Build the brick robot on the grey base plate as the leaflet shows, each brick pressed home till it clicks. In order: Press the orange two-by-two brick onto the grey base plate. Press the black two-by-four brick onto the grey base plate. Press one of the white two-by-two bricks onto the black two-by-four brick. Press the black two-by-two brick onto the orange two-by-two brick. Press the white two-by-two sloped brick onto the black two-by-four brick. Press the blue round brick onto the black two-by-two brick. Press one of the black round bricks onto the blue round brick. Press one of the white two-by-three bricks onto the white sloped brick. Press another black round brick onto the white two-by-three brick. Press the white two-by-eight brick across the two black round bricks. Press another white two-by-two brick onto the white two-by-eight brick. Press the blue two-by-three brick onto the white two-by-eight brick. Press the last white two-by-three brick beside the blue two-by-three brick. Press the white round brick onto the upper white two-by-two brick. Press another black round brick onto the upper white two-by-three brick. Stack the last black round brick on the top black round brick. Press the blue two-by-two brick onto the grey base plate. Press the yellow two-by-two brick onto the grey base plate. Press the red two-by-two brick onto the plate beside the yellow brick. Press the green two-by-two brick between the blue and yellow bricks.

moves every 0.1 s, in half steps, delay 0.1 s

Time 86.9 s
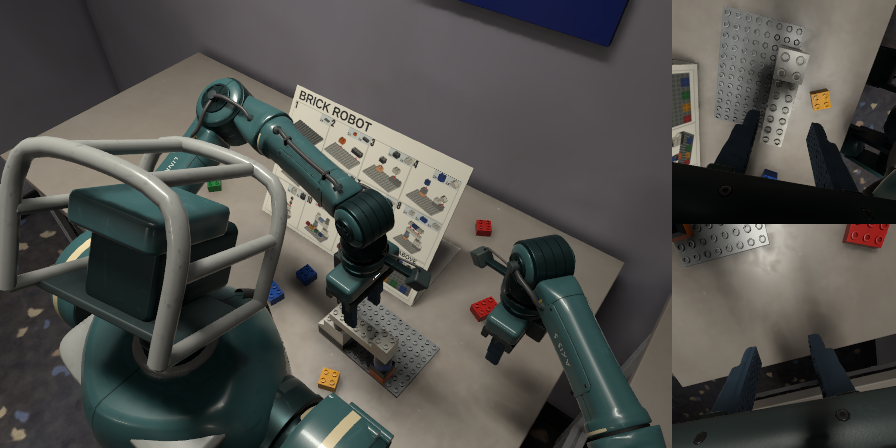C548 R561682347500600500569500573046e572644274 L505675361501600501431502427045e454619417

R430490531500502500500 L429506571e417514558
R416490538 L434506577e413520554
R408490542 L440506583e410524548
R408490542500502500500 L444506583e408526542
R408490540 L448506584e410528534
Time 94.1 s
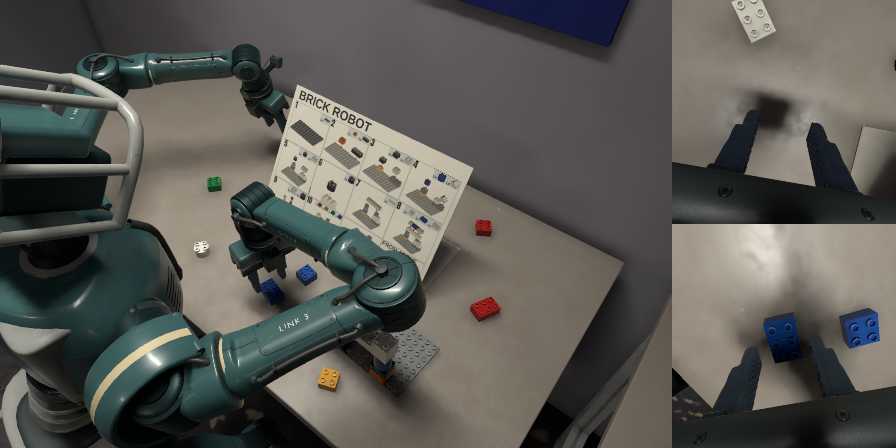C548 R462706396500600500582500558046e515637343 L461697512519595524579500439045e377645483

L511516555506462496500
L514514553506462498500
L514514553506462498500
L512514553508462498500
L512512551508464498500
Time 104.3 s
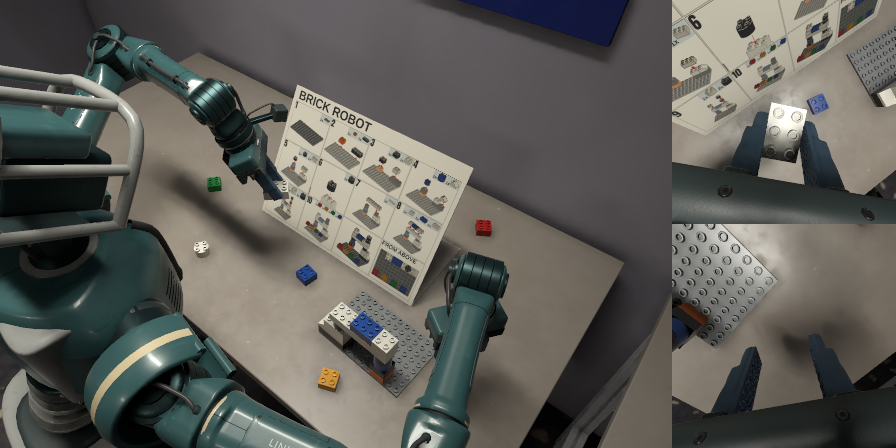C548 R546696351501600500597500524046e513649284 L470670422541591501501501400030e391626474

L557498403498538498500e584498458
L557498401500538498500e582502454
L555500404500538498500e578506450
L555500404498538498500e575510445
L553502404498538498500e571510439
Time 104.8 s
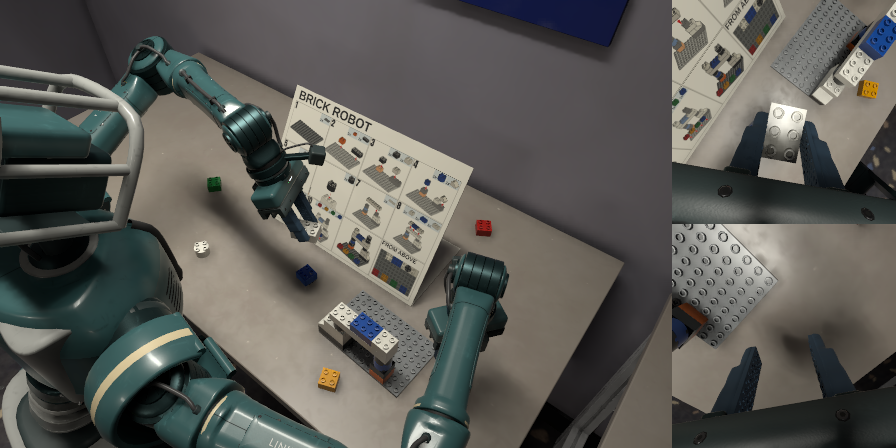C548 R546696351500600500597500524046e513649284 L486670395538592486465500406030e415626462

L553504402500538498500
L552508406500536498500
L548518414498534498500
L541526428498528498500
L526530455500516498500
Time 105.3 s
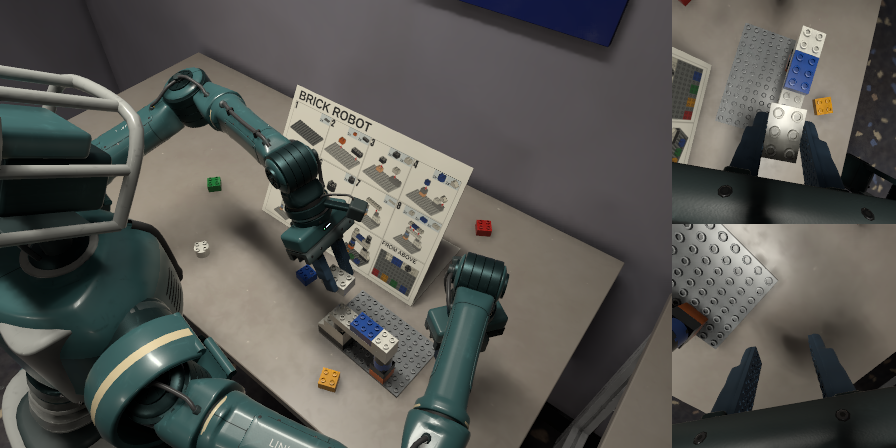C548 R546696351500600500597500524046e513649284 L500674368530591473433500425030e436633440

L511532482500506498500
L502520498
hold
hold
hold
hold
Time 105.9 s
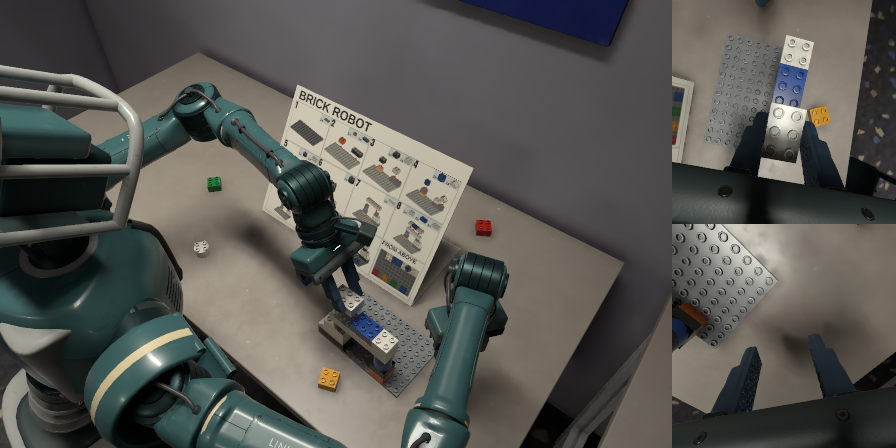C548 R546696351500600500597500524046e513649284 L502678366530591472431500427030e437635439

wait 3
L496510502504502502500
L494522502506502502500e500498498
L496528500e500502500
L498526500
L500522500
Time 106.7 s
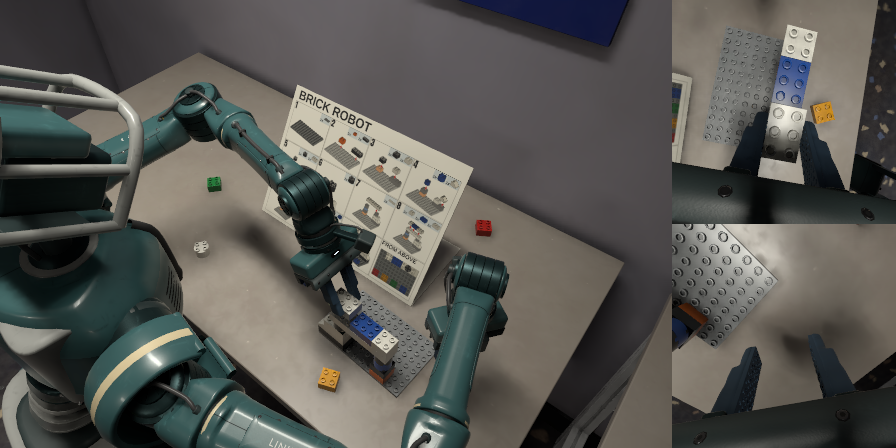C548 R546696351500600500597500524046e513649284 L501682366529592474431501428030e438636439

L502518500
L500514500
L500510500
L500506502
hold
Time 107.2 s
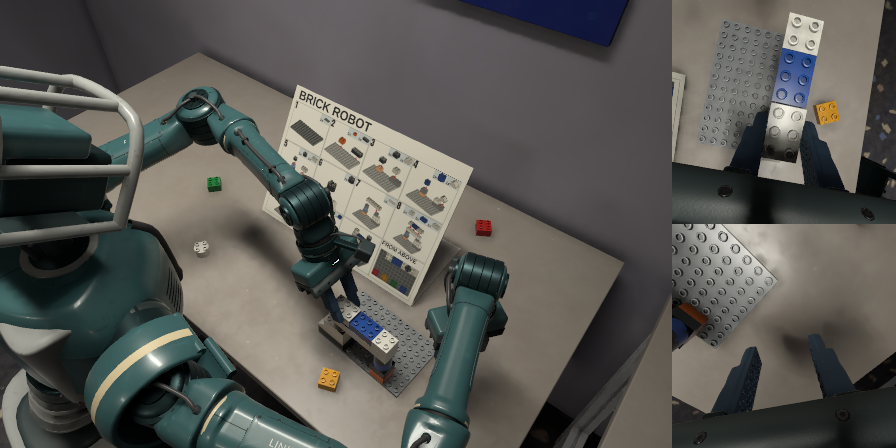C548 R546696351500600500597500524046e513649284 L501687366529592474431501428030e438638439

L500502500
L500502498
hold
L502502500
hold
L500506500
L500516500
L500526500
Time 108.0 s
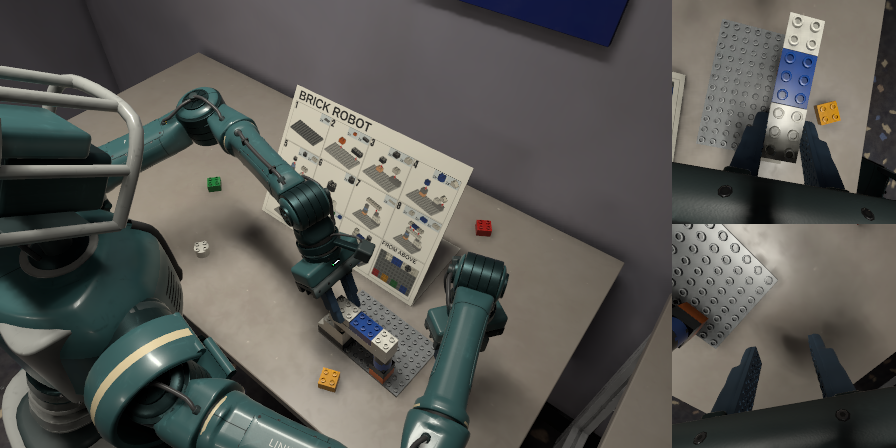C548 R546696351501600500597500524046e513649284 L501687366529592474431501428030e438638440

L500526500
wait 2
L500512500
L500502500502500502511
L500500500
hold
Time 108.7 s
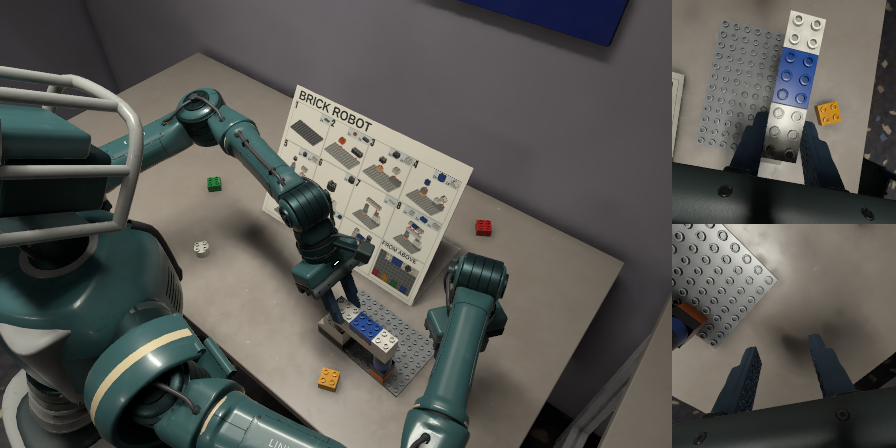C548 R546697351500600500597500524046e513649284 L501688367529592474431501428035e438639440

hold
L500494500
L500474500
R498500504 L498452506
R481502519 L487442529500496500500e477466523
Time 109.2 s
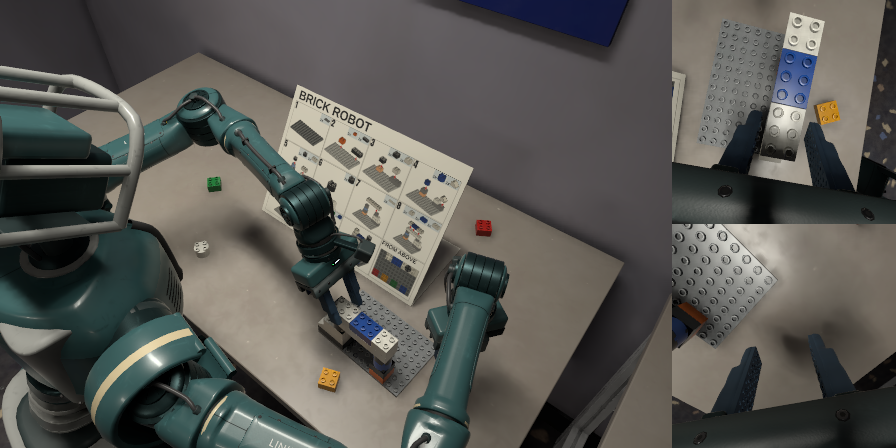C548 R546696351500600500597500524046e513649284 L501685366529592474431501428041e438638439

R462502536 L473444559498492498504e462468550
R443502555 L462460584498490498500e449482572
R431502567 L455478596498486500500e436490581
R425504571 L453490600498484500500e430498581
R423504570 L451496600498486498500e426504575
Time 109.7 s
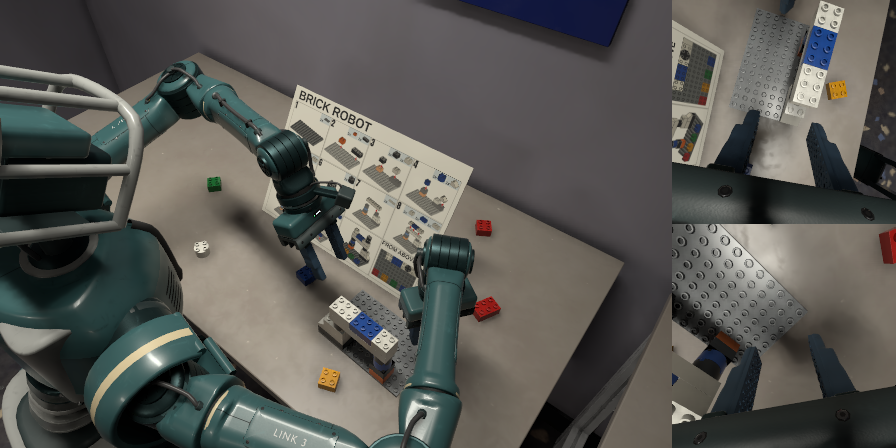C548 R532697364501600500597499524046e516647292 L492673386533591476438501421045e423631458

R421504570e515484557 L451498602498486498500e421512572
R421504568e513482561 L453500604500484500500e417512564
R421502566e511484567 L453500604500484500500e413512556
R421502564e509488570 L453500600498486500500e412516550
R419502564e506488576 L453500600498486498500e410518542
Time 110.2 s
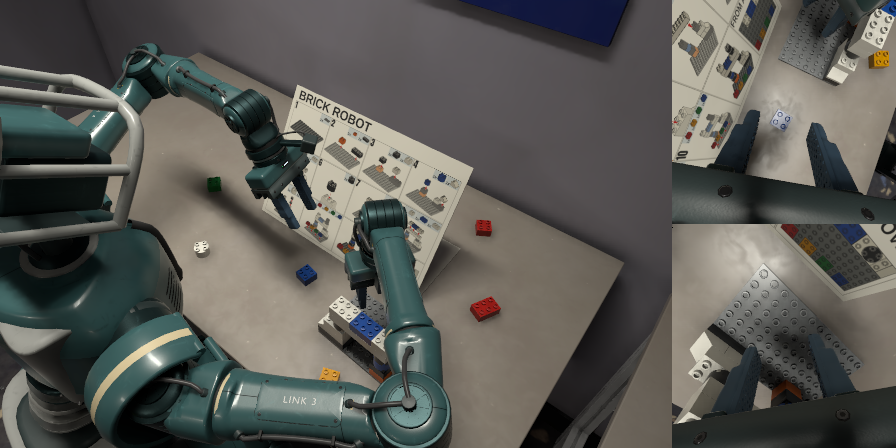C548 R512698381500600499597500524046e519644306 L480672411538590479449501414045e404634472

R417504564e502490578 L453500602500486498500
R415504562e496488584 L455500604500486500500
R415504558 L457502602500486500500
R413504556 L457504604500484498500
R411504554 L457504604500484498500
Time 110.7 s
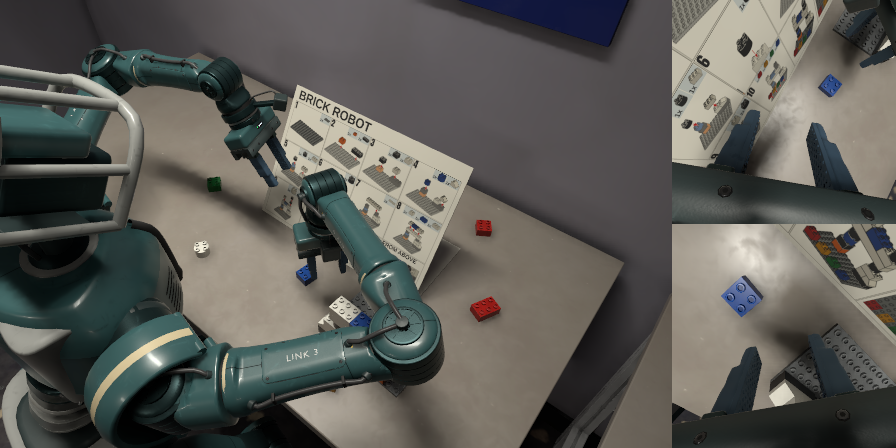C548 R489699398500600499597500524046e519641329 L467672439542589483461500408045e379640482

R410502550 L459506604500484498500
R408502546502500500500 L463508604500486498500
R406504540 L475516605500486498500e450516498
R402504535 L491526608500484498500e468514498
R402502531 L515536599500484498500e502516502
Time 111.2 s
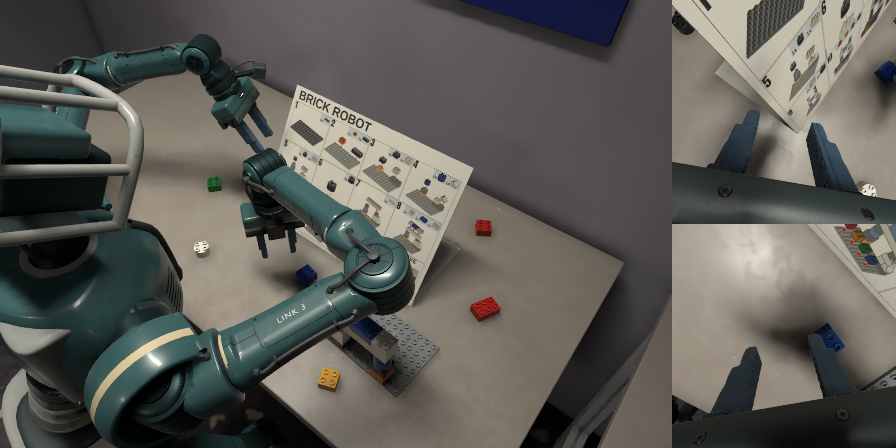C548 R464700411501600500597500524046e511639352 L457674468546588488474500403045e360647483

R403504529 L540548586500484498500e530516505
R403506529 L563554571500484498500e552514506
R402508531 L577556560500484496500e566512505
R411512528 L584558548502486496500e572512501
R421514524 L586558540502486498500
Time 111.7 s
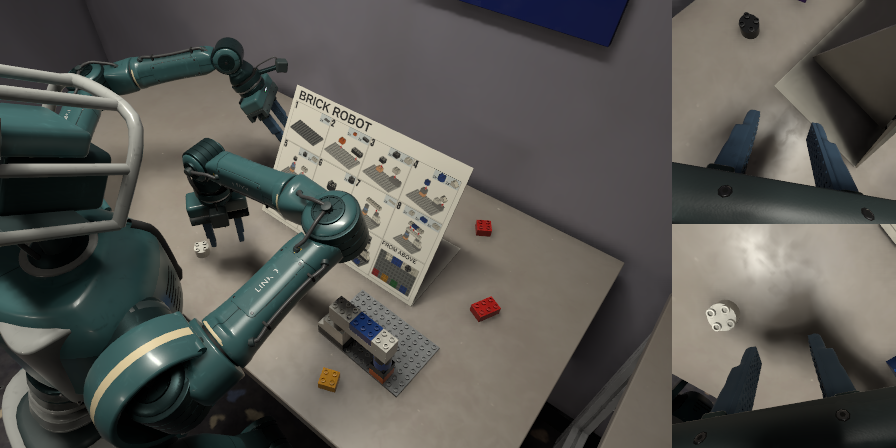C548 R434702420500600500597500524046e492638376 L471688492549587495490500401045e373651484

R439518519 L584554538500486498500
R461520512 L579550534500488496500
R482514505 L563540525502490496500
L543528516502494498500
R500500500 L526514507
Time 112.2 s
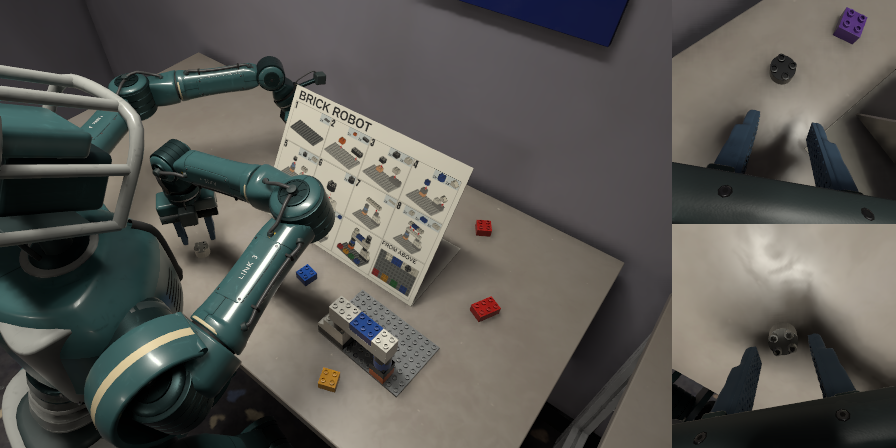C548 R422706423500600500597500524046e484640382 L490701500551586500500500400045e389656482

hold
hold
hold
hold
hold
R500522496e498502502 L520496501
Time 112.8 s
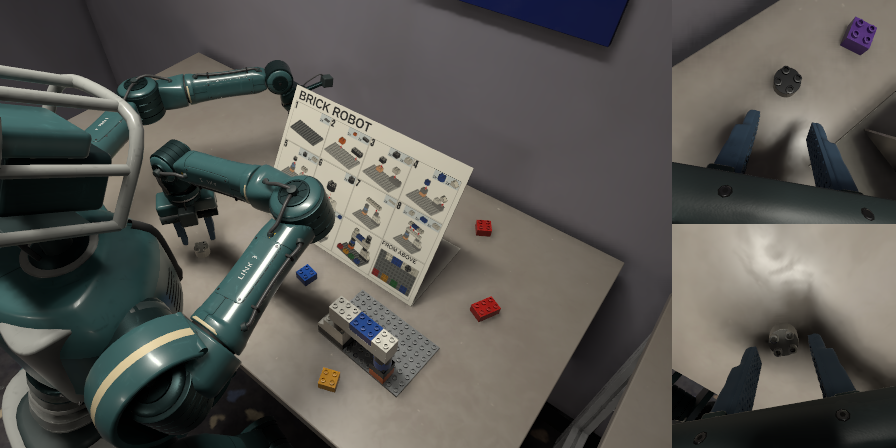C548 R422706423500600500597500524046e485640382 L493702501551586501501500400045e392657481

R498544494500498500500 L542494502
R500542496 L558496501
R500528498500500500475 L560500501
R500514500 L546510500
R500500500 L528516501500498500500
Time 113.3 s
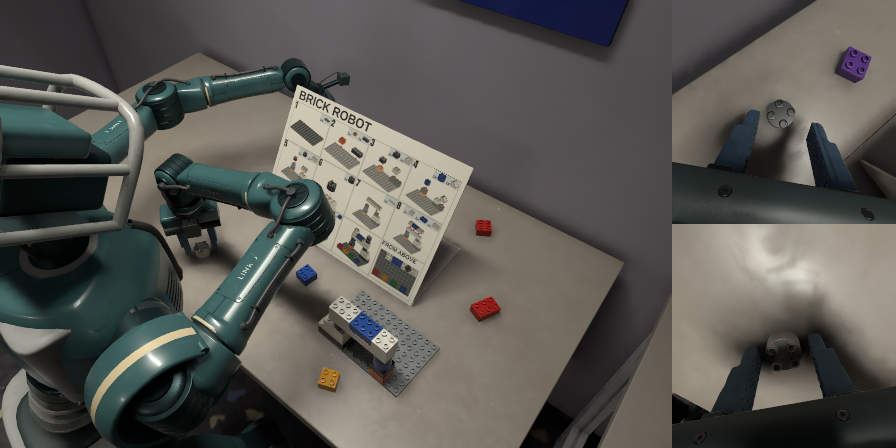C548 R422714422500600500597500524046e484643383 L504701502551586500500500400045e405657476

R500480500 L514512501
R506460494500498500500
R529448477500494500500
R552444460500492500500
R568448449500488500500
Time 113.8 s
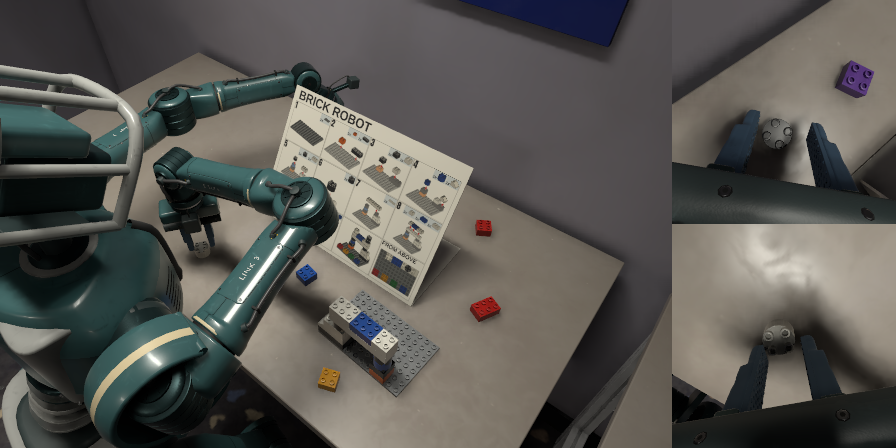C548 R425707420500600500596500526028e487639380 L508704502551586501501500400045e410659473

R575456441500486500500
R579462440498486500500
R581466438498486500500
R581468440498486500500
R581470438498486500500
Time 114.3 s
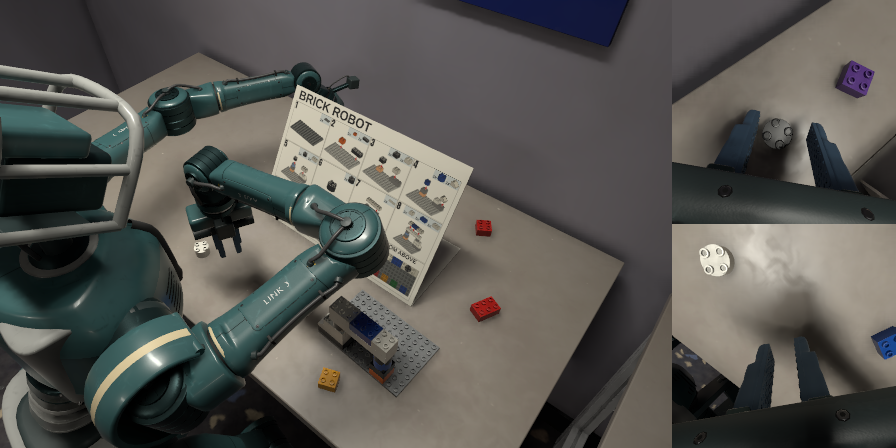C548 R445695405500600501592500538021e505634359 L508704502551586501501500400045e410659473

R581470438498486500500
R579470440498486500500
R579470440498486500500
R581470438498486500500
R583468436500486500500
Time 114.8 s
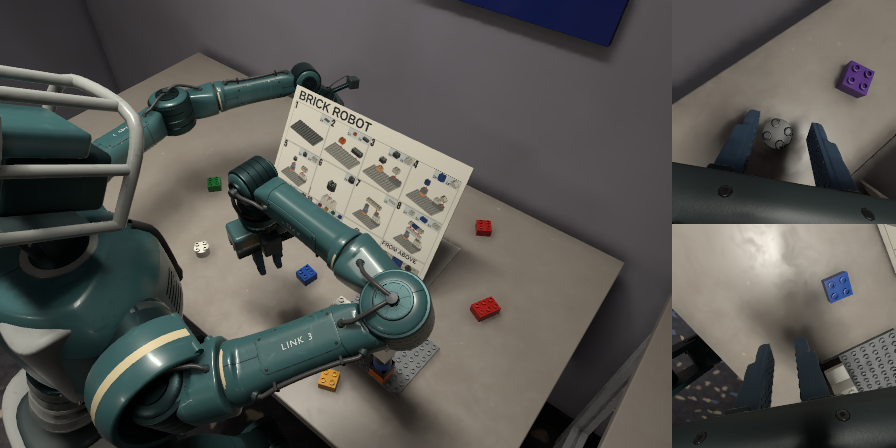C548 R467686389500600500587500550021e517636331 L508704502551586501501500400045e410659473

R581470438500486500500e503510394
R581470440498484500500
R583470440498486498500
R581472438498486498500
R581474438498486500500
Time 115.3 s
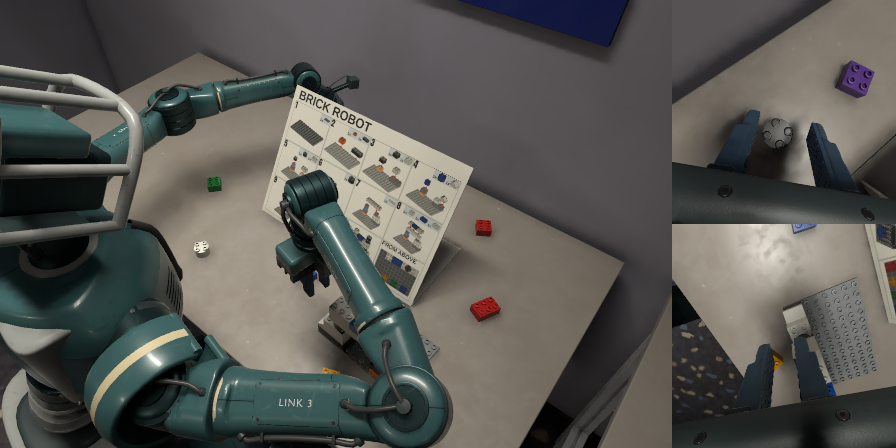C548 R490678372500600501579500561021e518640303 L508704502551586501501500400045e410659473

R583480438498486500500
R583488440500486500500
R573508445500488500500
R556528457498490500500
R533536476
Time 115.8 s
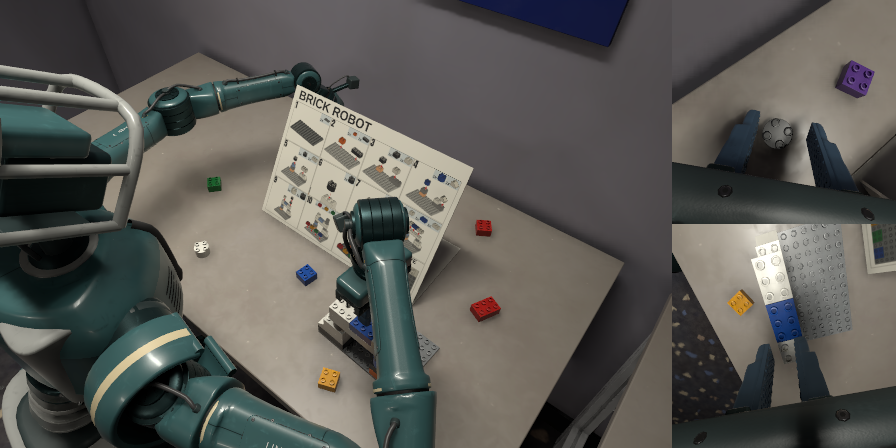C548 R512674355499600501570500571021e512647284 L508704502551586501501500400045e410659473

R512534493
R502520498500500498500
hold
R500500500
hold
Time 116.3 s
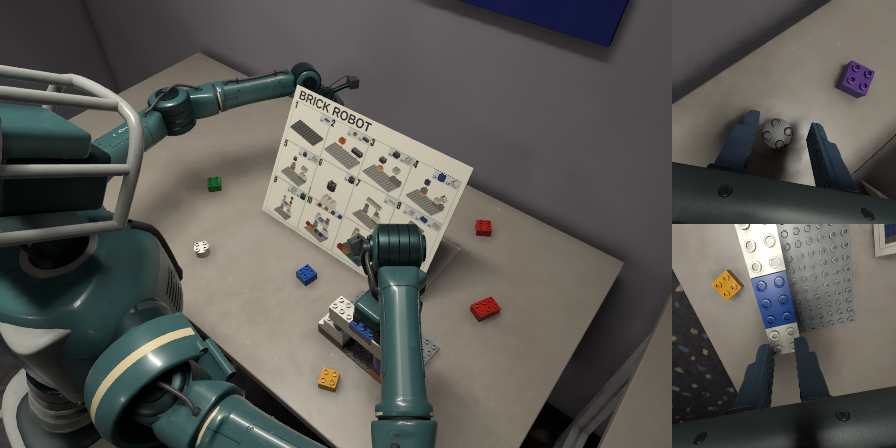C548 R516681352500600500568500573021e511650280 L508704502551586501501500400045e410659473

R498498504500500500524
R489482512500502500500e505486514
R477468525500506500500e511476527
R456476548500510500500e520476549
R437494565500512500500e525478567
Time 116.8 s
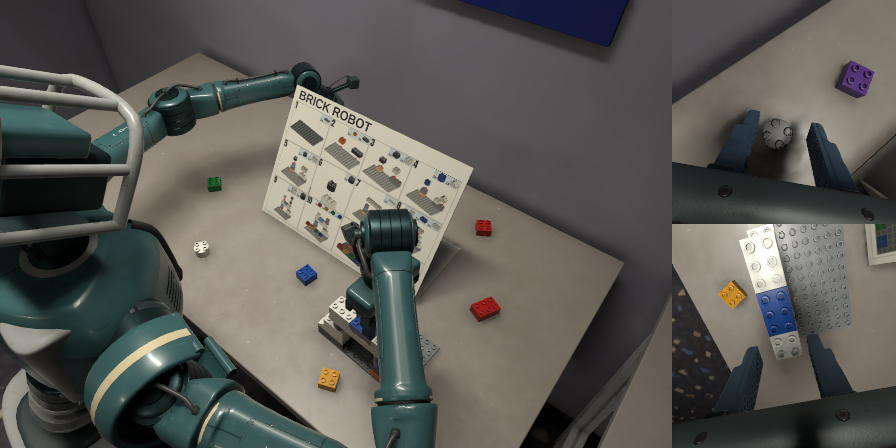C548 R512676356500600500571500571045e512647283 L508703502551586501501500400045e410659473

R431510573500512500500e523474573
R428520575500514500500e520476581
R429526573500516500500
R429528571502514500500
R425530569502514500500
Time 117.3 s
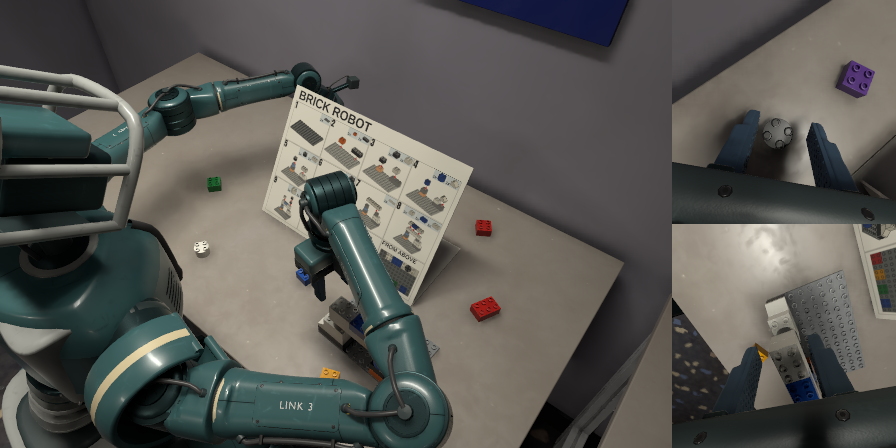C548 R493680376500600499579500561045e518641304 L508704502551586501501500400045e410659473

R423530566500514502500
R423530562500514502500
R421530560502514500500e488488596
R419530560502514500500e480486595
R419528558502516500500
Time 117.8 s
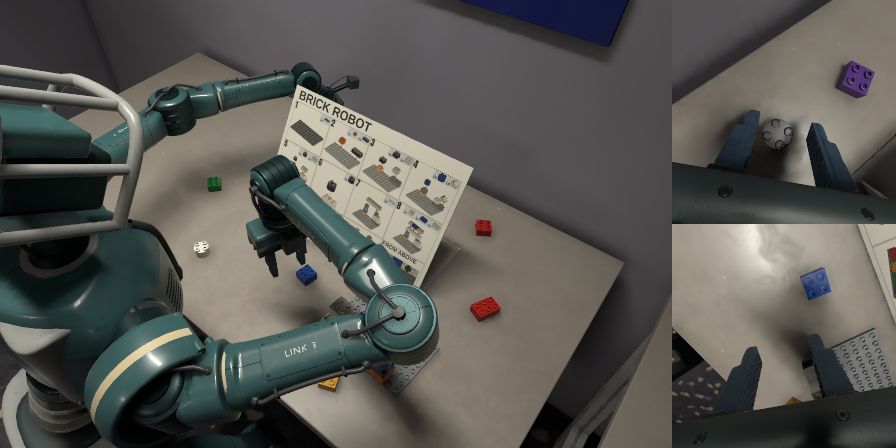C548 R471689393500600499587500550045e518638331 L508704502551586501501500400045e410659473

R417530558502516500500
R417530556502514500500
R415530554502514500500
R415528554500514500500
R413528552500514502500
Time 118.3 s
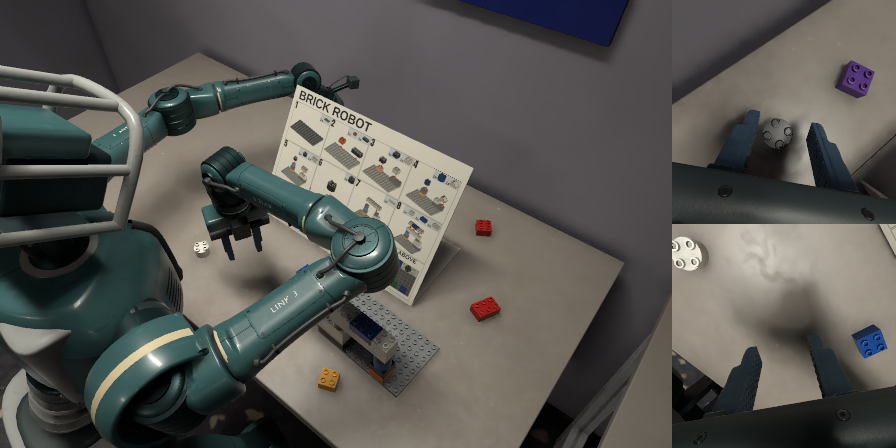C548 R445698410500600499593500536045e504638363 L508704502551586501501500400045e410659473

R415530552502514500500
R422528546502512500500
R428524541502512500500
R442518533502508500500
R461512524502504502500
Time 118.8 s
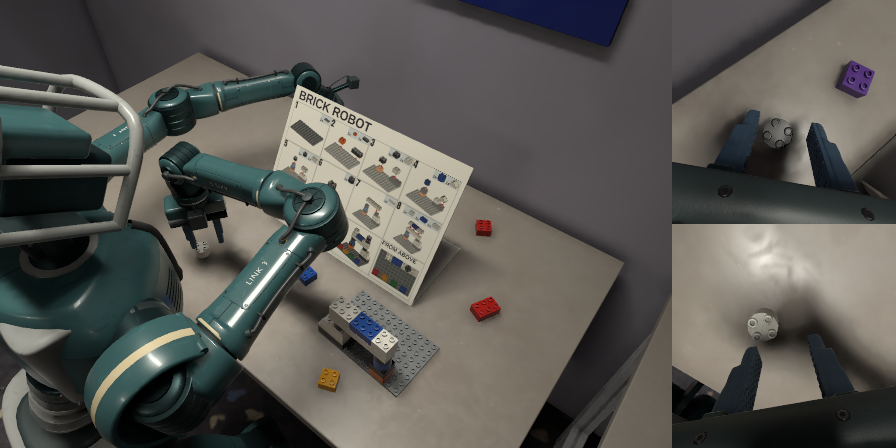C548 R426705421501600500597500525045e490640378 L508704502551586501501500400045e410659473

R481506511
R494502504500502500500
hold
hold
hold
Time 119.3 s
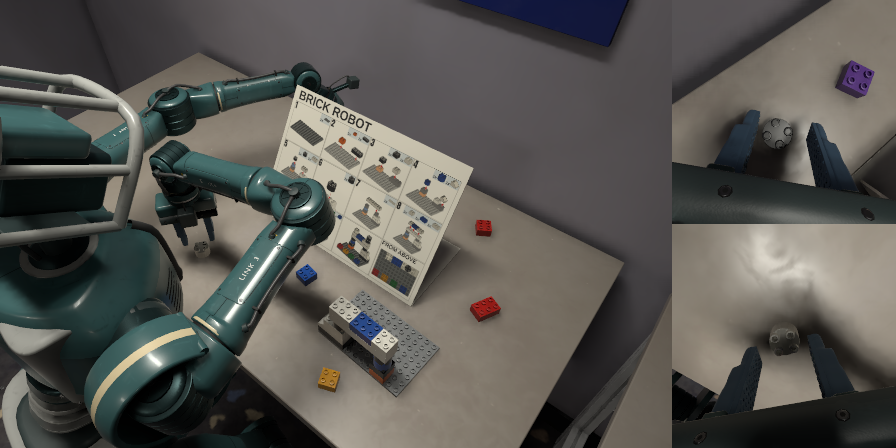C548 R422706423500600500597500523045e485642382 L508704502551586501501500400045e410659473

hold
R502500500
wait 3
R500522498500498500500
R498542496
R498540496500498500500
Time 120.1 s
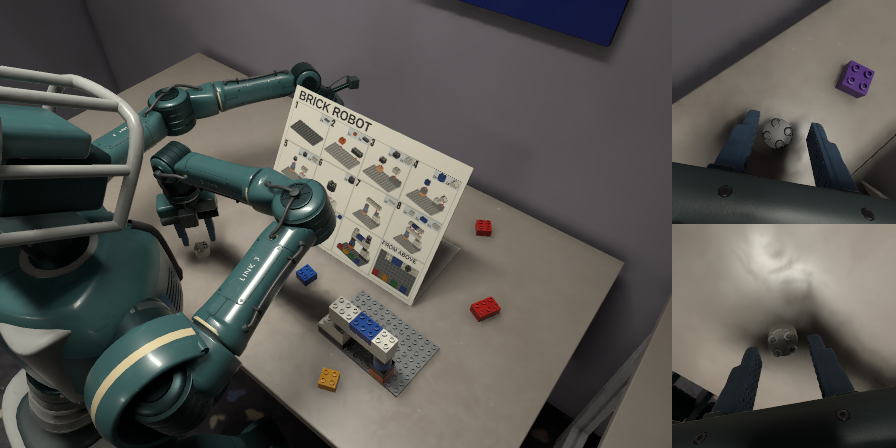C548 R422708423500600500597500524045e485642382 L508704502551586501501500400045e410659473

R498528498
R500516500
hold
hold
R500498500500500500476
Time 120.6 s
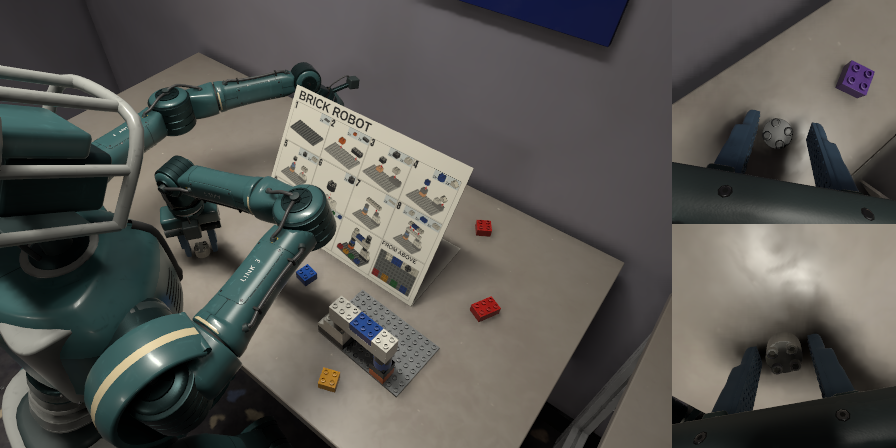C548 R422714422500600500597500525045e485646383 L508704502551586501501500400045e410659473

hold
R500500500
hold
R500498500
R502480498
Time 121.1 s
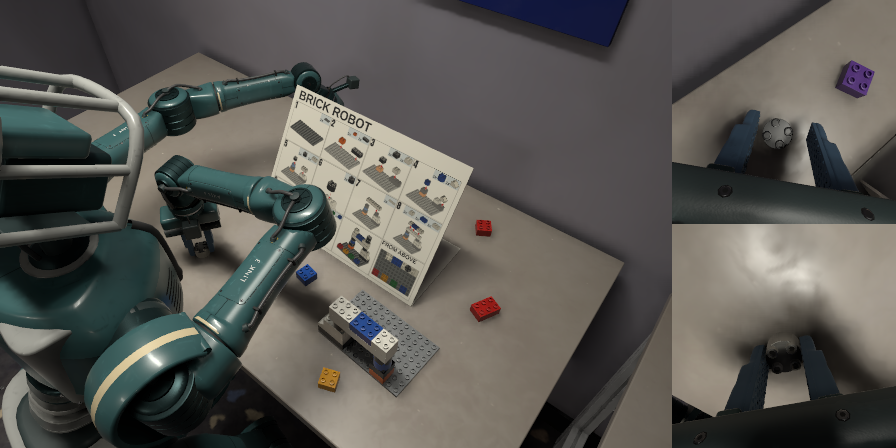C548 R422714422500600500597500525030e485645383 L508704502551586501501500400045e410659473

R506460494
R529448479500496500500
R552444460500490500500
R569448447500488500500
R575458441498486500500 L500500500
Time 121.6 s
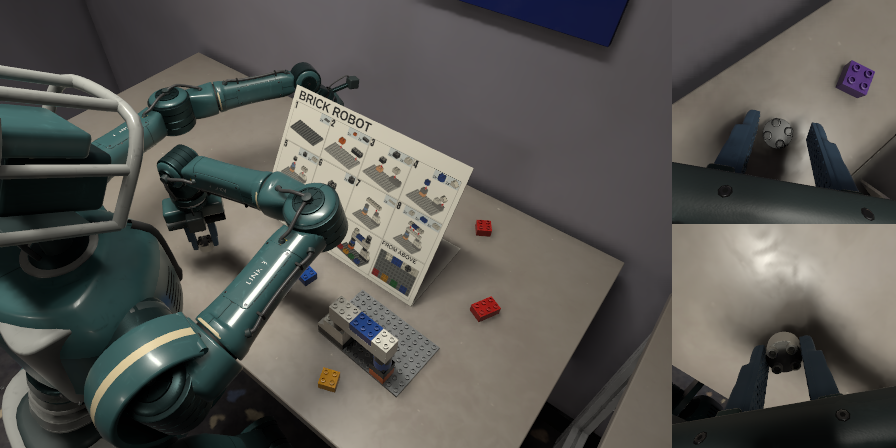C548 R428703418500600501596500528030e492640377 L508704502551586501501500400045e410659473

R579462442498486500500
R581464440498486500500
R579468438498486500500
R579470438498486500500
R583470438498486500500
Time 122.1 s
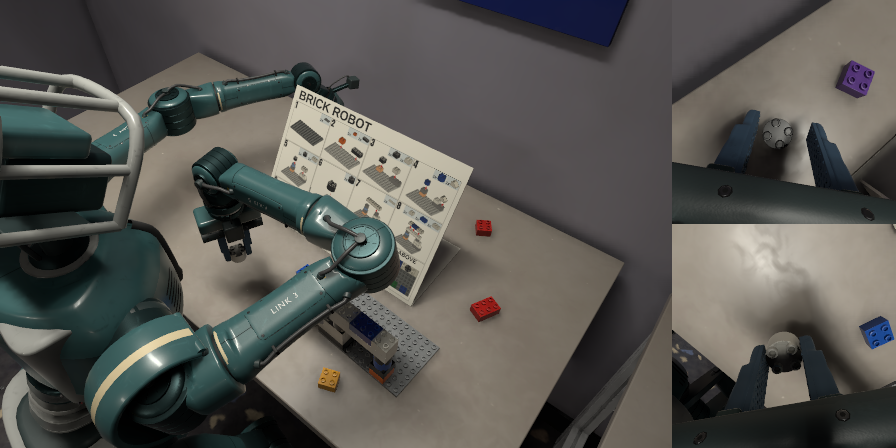C548 R452692400500600501591500542030e512637349 L508704502551586501501500400045e410659473

R581470438498486500500e535496396
R579470440498486500500
R581470438500484500500
R581470438500486500500
R583470438498486500500
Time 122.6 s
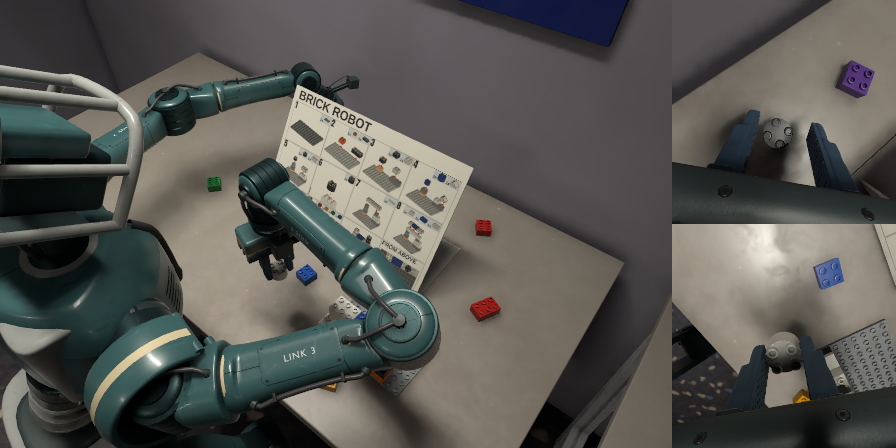C548 R472684385500600501585500553030e518638325 L508704502551586501501500400045e410659473

R581470440498486500500
R581470440498486500500
R581472440498486498500
R583474438498486498500
R583480438500486500500e479516427
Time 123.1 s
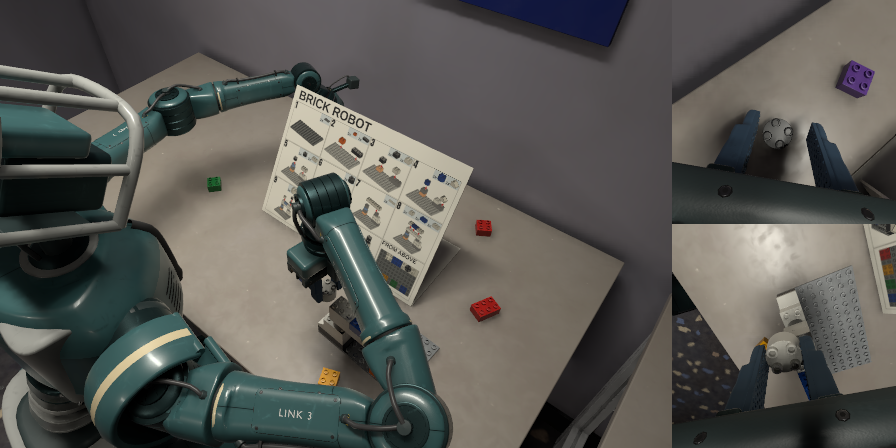C548 R494676368500600500577500564030e517643299 L508704502551586501501500400045e410659473

R583490438500486500500e477516433
R573508445498488500500e479516445
R558528457498490500500e482522455
R533536476
R512534491
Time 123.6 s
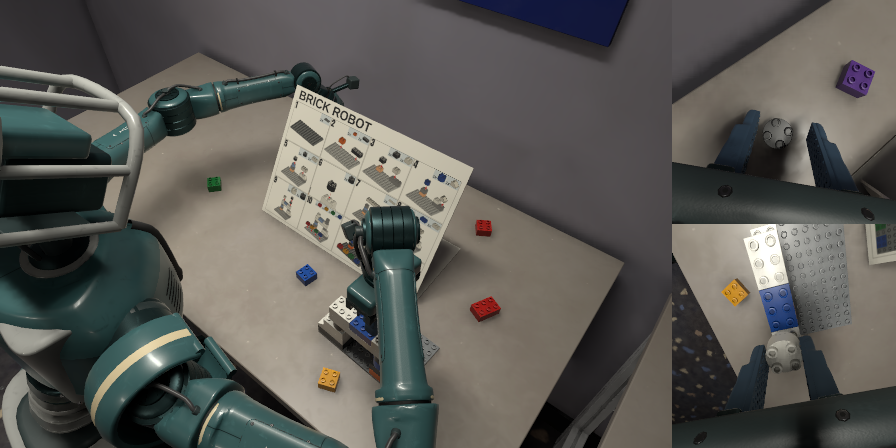C548 R515676353499600500569500573030e512648282 L508704502551586501501500400045e410659473

R502520500
R500506502
hold
hold
R498504500500500498500 L498522502500502500500
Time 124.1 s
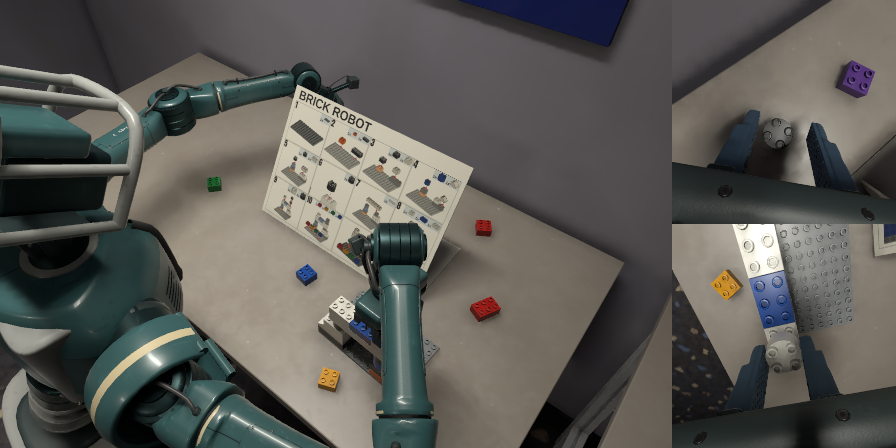C548 R516681352500600500568500573030e511650280 L508704502551586501501500400045e410659473

R496510500 L498540504
R498510502 L498540504
R500508500 L500526500500500500475
R500508500 L500514500
R500508500 L500506500
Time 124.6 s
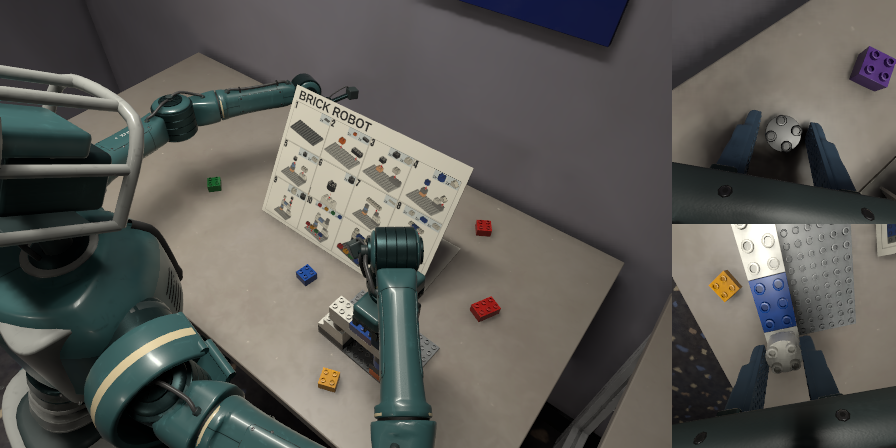C548 R516683352501600500568500573030e511650280 L508712502551586500500500400038e410663473

R500516500
R500522500
R500518500
R500518500
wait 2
R500510500
R500502500500500502511
